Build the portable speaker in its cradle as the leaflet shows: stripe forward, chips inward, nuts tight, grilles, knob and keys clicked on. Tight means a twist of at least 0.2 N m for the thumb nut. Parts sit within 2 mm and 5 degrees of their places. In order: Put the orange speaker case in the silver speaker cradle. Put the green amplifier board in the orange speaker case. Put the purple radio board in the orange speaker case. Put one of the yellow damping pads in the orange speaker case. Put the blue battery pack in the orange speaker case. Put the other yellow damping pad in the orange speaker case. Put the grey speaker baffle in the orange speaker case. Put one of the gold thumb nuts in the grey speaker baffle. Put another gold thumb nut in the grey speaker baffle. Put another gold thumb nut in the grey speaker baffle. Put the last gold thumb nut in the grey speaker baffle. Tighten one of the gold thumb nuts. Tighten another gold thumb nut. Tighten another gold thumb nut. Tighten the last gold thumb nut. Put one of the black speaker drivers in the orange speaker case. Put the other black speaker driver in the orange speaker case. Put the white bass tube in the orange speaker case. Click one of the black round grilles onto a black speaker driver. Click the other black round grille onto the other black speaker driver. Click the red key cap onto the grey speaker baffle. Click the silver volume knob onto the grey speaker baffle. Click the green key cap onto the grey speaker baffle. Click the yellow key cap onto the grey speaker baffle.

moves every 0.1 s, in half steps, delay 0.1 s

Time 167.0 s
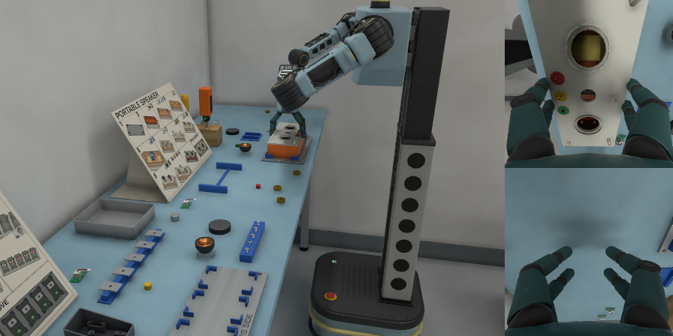C523 R540631732487599503475499403044t519470631i519531631m481531631r481470631e610544760 L532633654501600502402500521103t519558631i519439632m481439632r481559632e529578577

R460498605502500501500t500506498i500491498m500491498r500509498 L502498497t500504500i500496499m500496499r500504500
R454496619t500501500i500499500m500499500r500501500 L500474496t500512497i500490496m500490496r500511496
R452496625t500499500e469494500 L497448489t500513496i500489495m500489495r500513494
R451496627 L485436458t500509497i500494497m500494497r500508496
R451496624 L474442423503500499500t500502499
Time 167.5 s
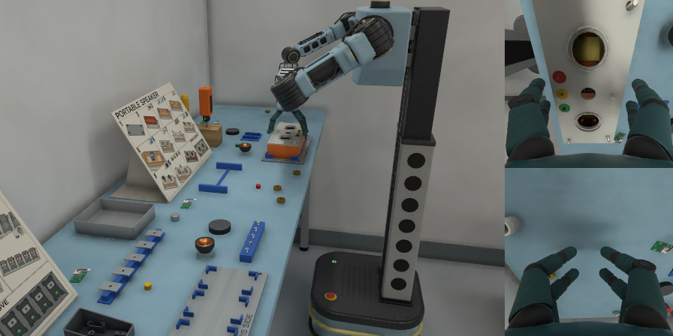C523 R532631753487599503475499403033t519475631i519524630m481524630r481476630e608544760 L532630654501600502402500521112t519570629i519429629m481430629r481569629e529577576

R456496611 L459462389503502499500i500501500
R464496591 L452480371504502498500r500499500
R477496558 L449492360503502499500
L448496357503502499500
L451498356503502499500
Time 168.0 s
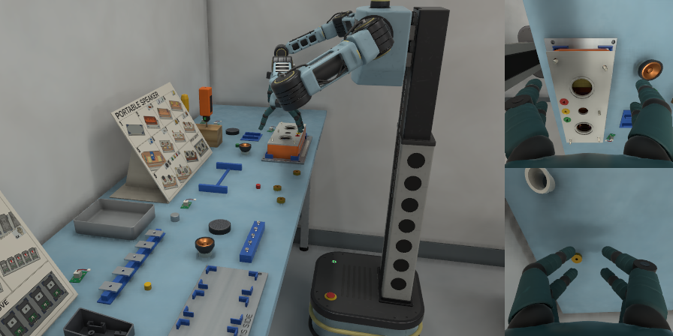C523 R523631774487599503475499403036t519474631i519526631m481526631r481475631e599544759 L525623634501600504402500522112t519572628i519428628m481428628r481572628e529571555

L454500356503502499500
L460500352503500499500
L469500350503500499500
L483498350503500499500
L499498350504502498500
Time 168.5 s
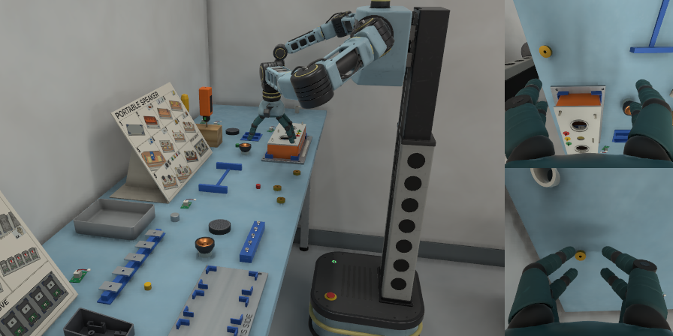C523 R523631775487599503475500403036t519474631i519526631m481526631r481475631e599545759 L515623605501600507403500523112t519572628i519428628m481428628r481572628e542562530

L517498352
R503498499 L530500353503502499500
L541498354503500499500
L549498357503500499500
L552498359503500499500
